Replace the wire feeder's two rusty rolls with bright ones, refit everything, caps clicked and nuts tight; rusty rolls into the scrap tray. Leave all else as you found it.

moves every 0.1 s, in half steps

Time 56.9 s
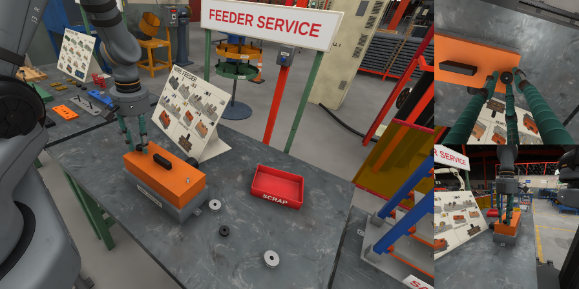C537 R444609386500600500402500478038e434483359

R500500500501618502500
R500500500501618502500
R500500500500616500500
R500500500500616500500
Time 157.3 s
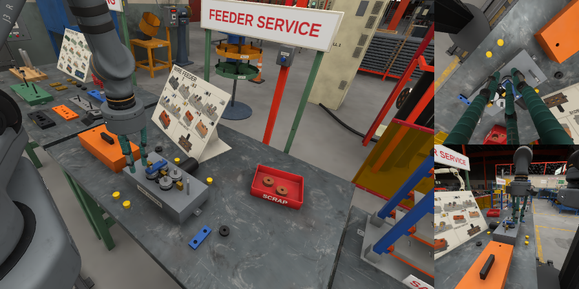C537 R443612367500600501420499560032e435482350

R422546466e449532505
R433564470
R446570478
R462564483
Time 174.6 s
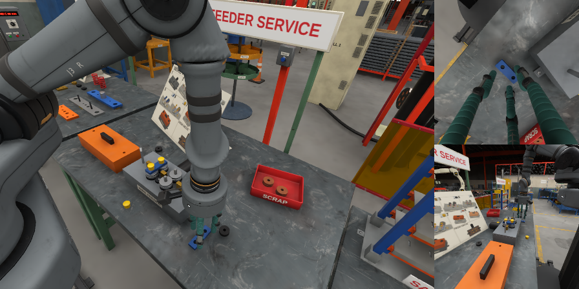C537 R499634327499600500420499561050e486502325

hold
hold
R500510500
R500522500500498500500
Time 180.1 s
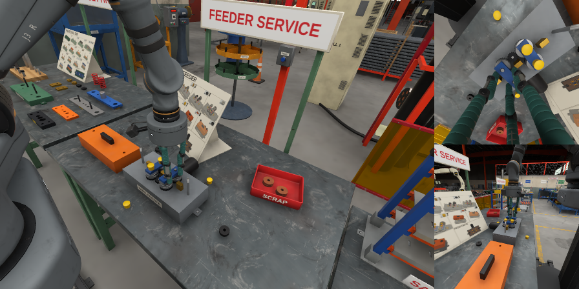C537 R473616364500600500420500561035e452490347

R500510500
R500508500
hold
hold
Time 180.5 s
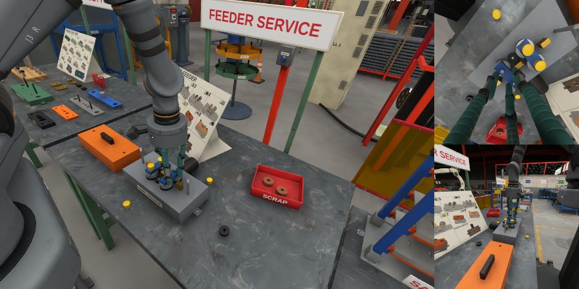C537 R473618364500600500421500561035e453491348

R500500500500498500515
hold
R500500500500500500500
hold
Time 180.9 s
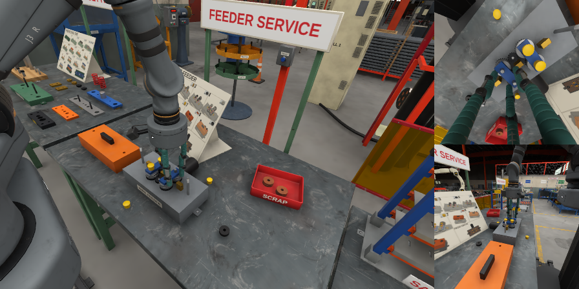C537 R473618364500600500420500560047e453491348

hold
hold
R500496500500500500482
R497476500
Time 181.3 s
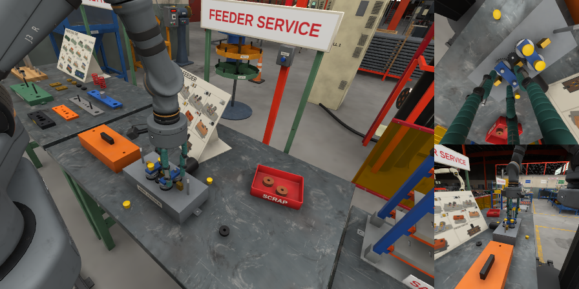C537 R473617364500600500420500560047e453490348

R489456496
R459456485
R428468474
R412496468
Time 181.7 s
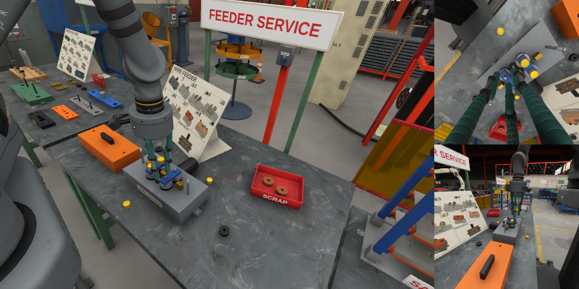C537 R462609360500600500420500560032e443483342

R411524467e451502491
R416548468e461526501
R423562470
R435570476
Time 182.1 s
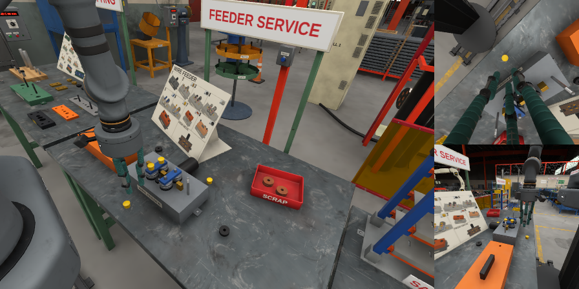C537 R444620353500600500420500560032e435487343

R450568483
R469558488
R486544495
R496524498
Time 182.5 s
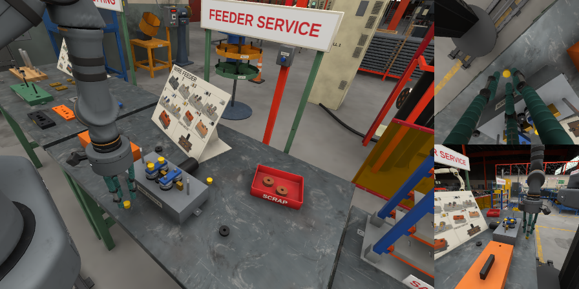C537 R438632351500600500420500560032e437498349

hold
hold
hold
hold
hold
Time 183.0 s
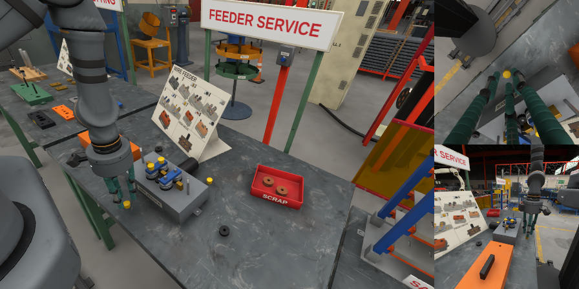C537 R439632351500600500420500560032e437499350

R501514502
R501528502
R501530502
R501524502
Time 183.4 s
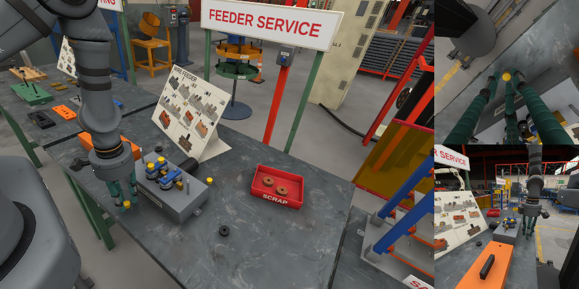C537 R439637351500600500420500560032e439504352

R500514500
hold
hold
R500498500500500500477
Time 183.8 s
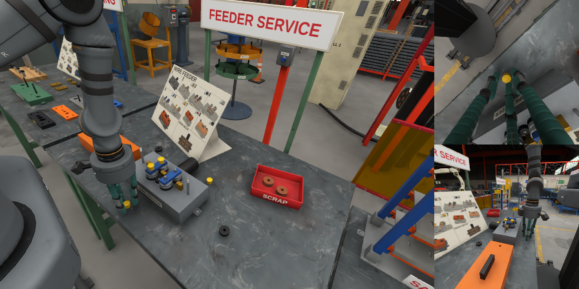C537 R439639351500600500420500560032e440505352

hold
R500500500
hold
hold
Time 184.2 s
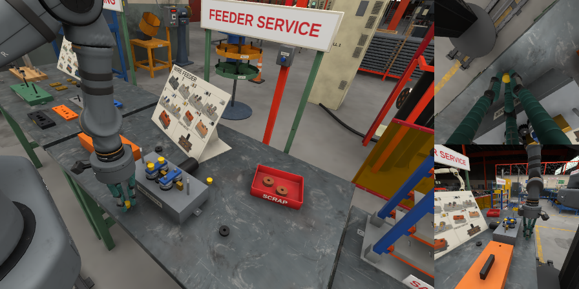C537 R439638351500600500420500560020e440505352

hold
hold
hold
hold
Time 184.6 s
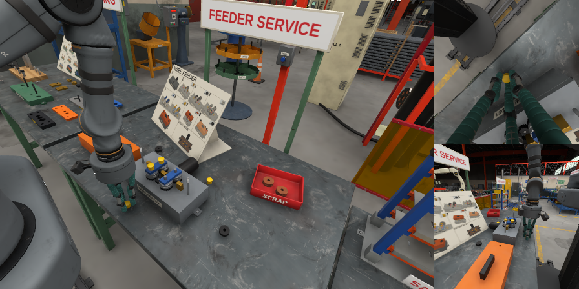C537 R439639351500600500420500560019e440505352

hold
R503482500
R507460502
R519444506
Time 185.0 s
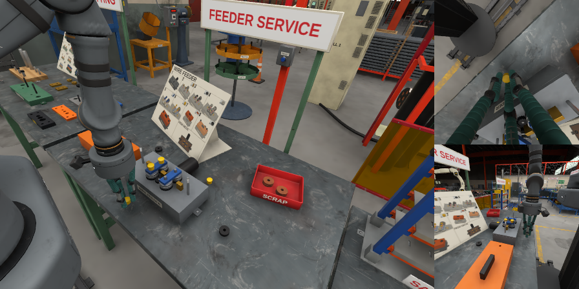C537 R440633352500600500420500560019e439501351

R534434509e491440464
R549428516e489444456
R560428520
R568432521
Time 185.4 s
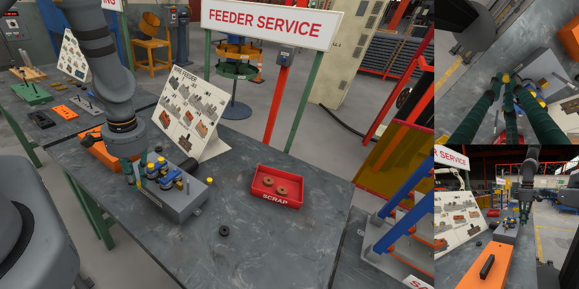C537 R451617355500600500420500560019e437488343

R575440524
R575454524
R568472521
R549500516
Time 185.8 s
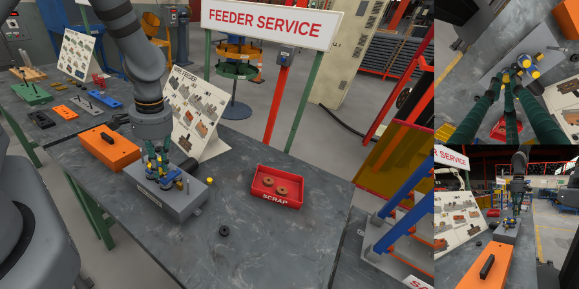C537 R466609360500600500420500560019e442484341

R530520510
R514518505
hold
hold
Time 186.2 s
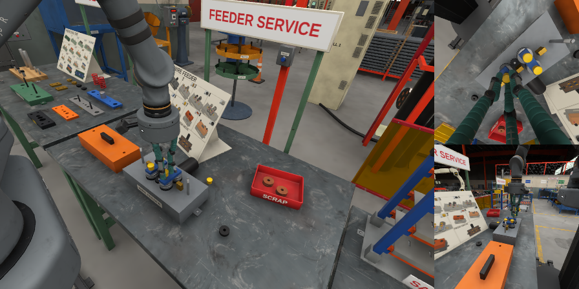C537 R469612361500600500420500560019e446486343

hold
hold
hold
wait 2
R500502500
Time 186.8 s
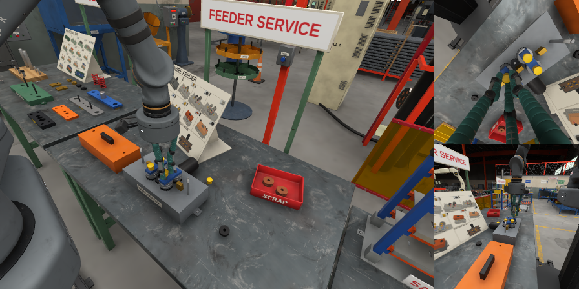C537 R469612361500600500420500560019e446486343

R499506498
R499508498
R500510500
R500510500
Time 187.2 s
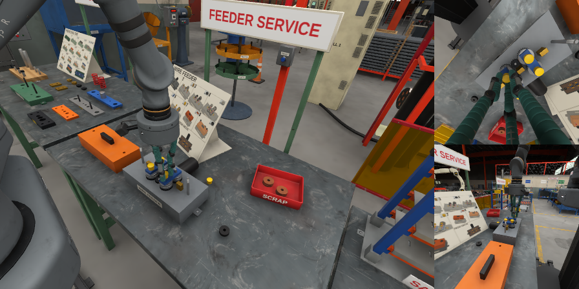C537 R468613361500600500420500560019e446487343

R500510500
R500510500
R500510500
R500510500
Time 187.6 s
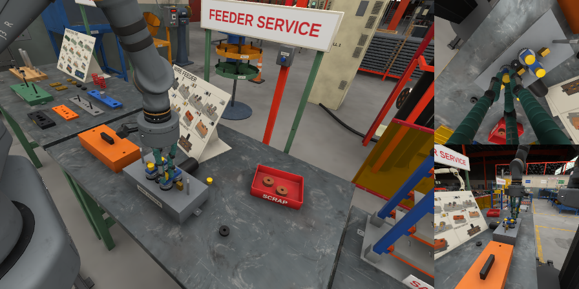C537 R468615361500600500420500560019e447488344

R500512500
R500510500
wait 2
R500504500
R500498500
hold
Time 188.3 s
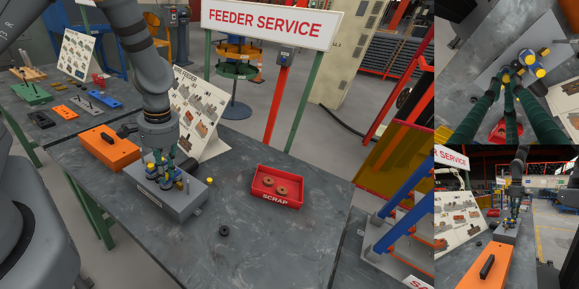C537 R468615361500600500420500560019e447489344

hold
hold
R500496500500500500513
hold
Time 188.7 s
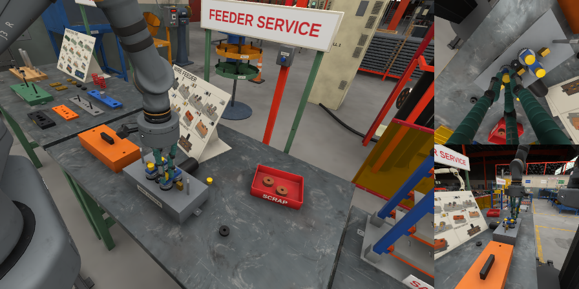C537 R469615361500600500420500560021e447488344

hold
hold
R501488502
R501464502
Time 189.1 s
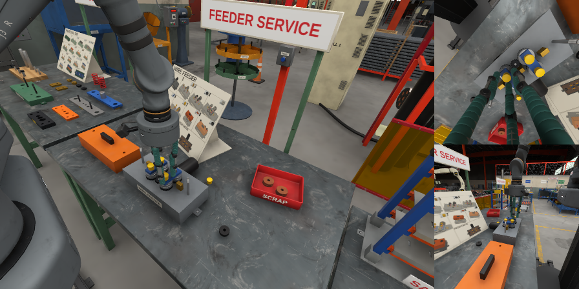C537 R469614361500600500420500560032e447488343

R521462512
R553482531
R579508546
R588530552
